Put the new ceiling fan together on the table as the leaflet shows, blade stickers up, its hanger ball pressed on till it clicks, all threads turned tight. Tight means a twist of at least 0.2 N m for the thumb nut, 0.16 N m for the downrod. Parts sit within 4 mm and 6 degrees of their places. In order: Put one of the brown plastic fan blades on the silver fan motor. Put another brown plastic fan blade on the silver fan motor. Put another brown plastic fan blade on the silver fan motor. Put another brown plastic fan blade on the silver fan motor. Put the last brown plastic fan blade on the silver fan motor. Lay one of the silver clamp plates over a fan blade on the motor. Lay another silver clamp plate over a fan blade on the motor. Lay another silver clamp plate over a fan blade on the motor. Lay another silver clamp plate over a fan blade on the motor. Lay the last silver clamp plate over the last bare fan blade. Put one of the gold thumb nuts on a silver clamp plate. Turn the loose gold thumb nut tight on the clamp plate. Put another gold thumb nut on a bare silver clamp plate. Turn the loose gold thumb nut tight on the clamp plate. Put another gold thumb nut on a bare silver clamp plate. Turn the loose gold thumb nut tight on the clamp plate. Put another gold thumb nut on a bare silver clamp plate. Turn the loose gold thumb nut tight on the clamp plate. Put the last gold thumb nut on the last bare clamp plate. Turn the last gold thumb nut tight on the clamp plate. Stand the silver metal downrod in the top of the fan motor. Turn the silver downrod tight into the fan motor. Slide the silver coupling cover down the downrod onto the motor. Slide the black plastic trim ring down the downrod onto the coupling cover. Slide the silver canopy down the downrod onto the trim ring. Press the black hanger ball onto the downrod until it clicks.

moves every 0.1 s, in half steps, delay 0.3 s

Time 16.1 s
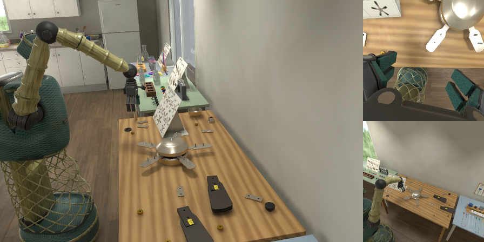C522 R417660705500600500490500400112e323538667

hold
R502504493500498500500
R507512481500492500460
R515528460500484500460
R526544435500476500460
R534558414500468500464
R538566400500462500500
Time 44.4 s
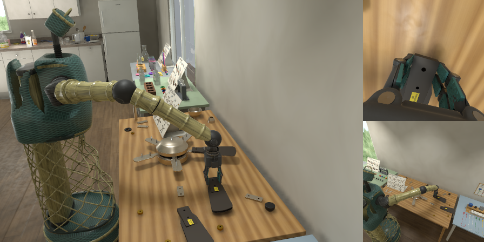C522 R530722595500600500599500511053e427601600

R432438538500532500500e457412476
R412448553500542500500
R400454561501548502500
R394454563501550504500
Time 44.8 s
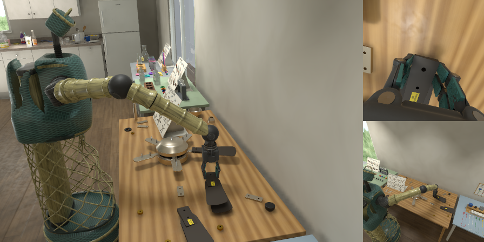C522 R525714598501600500600499503053e423592597

R392460563501550504500
R390468564499552503500
R390480564499554503500e471412541
R389490567501554502500e478420551
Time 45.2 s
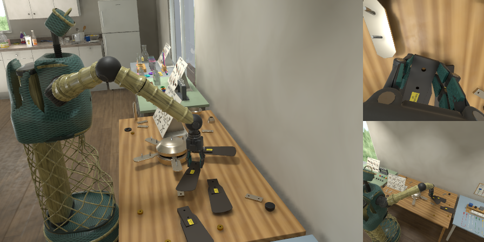C522 R505704610501600500595499469053e412570595

R388500565501552502500e488426562
R393502561501552504500e496430575
R407508552501544504500e504448574
R427514542499534503500e512466565
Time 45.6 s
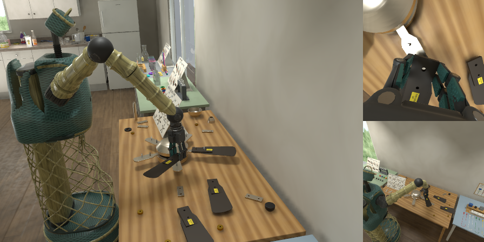C522 R482699623502600500576499435053e405550603

R452518528499524503500e514484546
R473516515501514502500e513496527
R488510508e507502510
hold
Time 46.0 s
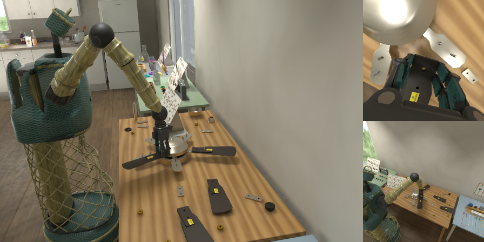C522 R462701634501600500550499414053e406538618

hold
hold
hold
hold
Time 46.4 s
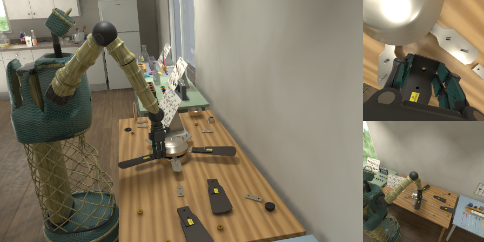C522 R458704636500600500545500411053e407538622

R500500500
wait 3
R494498506
R485498517
R473498534
R461498548
R451498557
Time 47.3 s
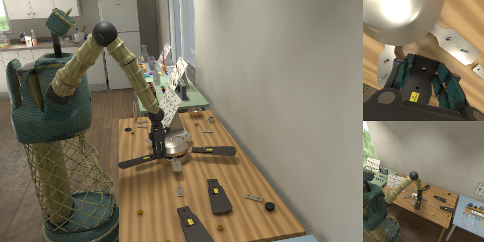C522 R458704637500600500545500411053e408538622

R448500561501502502500
R454500552
R465500541
R479504526
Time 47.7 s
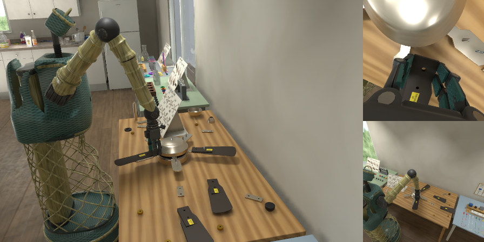C522 R450704646501600500545500411053e409534633

R490510514500500500500
hold
hold
hold
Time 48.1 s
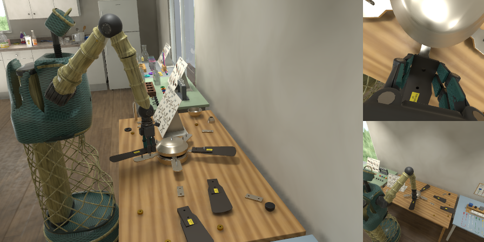C522 R442704655500600500544500410053e411531643

hold
hold
R500500500
R500504500
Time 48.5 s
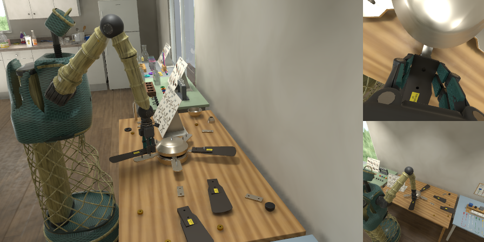C522 R442705655501600500544500410053e412532645

R498508501
R500510500
R500510500
R498510501
